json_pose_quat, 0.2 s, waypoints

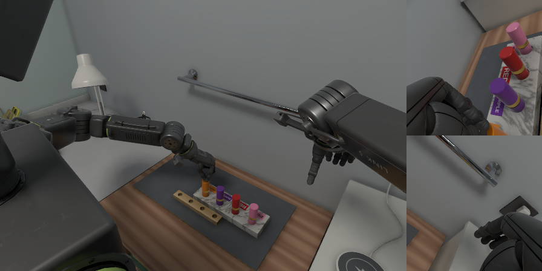R 538 -175 1134, 0 0 -100, 100 0 0, 81, tips 13 -10 103, 18 89 104, 3 90 105, -11 90 102, -24 88 86. L 531 167 895, 1 -1 -100, -82 57 -1, 0, tips 13 -37 104, 20 -42 105, 5 -41 105, -8 -33 50, -18 -33 46. Base. Camera 79 -296 1478, 58 61 -54, 72 -70 -1
{"right": {"position": [0.538, -0.175, 1.134], "rotation": [0.000, -0.707, -0.707, 0.000], "gripper": 0.081, "thumb": [0.013, -0.010, 0.103], "index": [0.018, 0.089, 0.104], "middle": [0.003, 0.090, 0.105], "ring": [-0.011, 0.090, 0.102], "little": [-0.024, 0.088, 0.086]}, "left": {"position": [0.531, 0.167, 0.895], "rotation": [0.003, -0.461, 0.887, -0.005], "gripper": 0.000, "thumb": [0.013, -0.037, 0.104], "index": [0.020, -0.042, 0.105], "middle": [0.005, -0.041, 0.105], "ring": [-0.008, -0.033, 0.050], "little": [-0.018, -0.033, 0.046]}, "base": [0.000, 0.000, 0.000]}

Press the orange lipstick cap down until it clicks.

{"right": {"position": [0.543, -0.173, 1.132], "rotation": [0.001, -0.708, -0.707, 0.001]}, "left": {"position": [0.535, 0.163, 0.910], "rotation": [0.000, -0.457, 0.890, 0.000], "thumb": [0.014, -0.051, 0.098], "index": [0.018, -0.036, 0.103], "middle": [0.005, -0.036, 0.102], "ring": [-0.008, -0.033, 0.049], "little": [-0.017, -0.033, 0.044]}, "base": [-0.001, 0.000, 0.000]}
